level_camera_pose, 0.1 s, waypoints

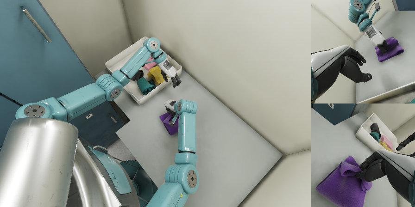R 27 896 361, 6 99 -11, -54 12 83, 3, tips 16 34 125, 22 52 126, 5 53 125. L 25 806 506, 10 99 -9, -75 13 65, 40, tips 15 -19 125, 21 -75 125, 4 -74 125. Base. Camera 1744, -6 90 43, 100 7 0
R507724340506599489446512583003t500500500i500500500m500500500 L506702376510599491425513565040t500500500i500500500m500500500 B500500500

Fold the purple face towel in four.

R506726341506599490446512583000t503532486i497479490m499492496 L506702377509599491425513564040 B501500500
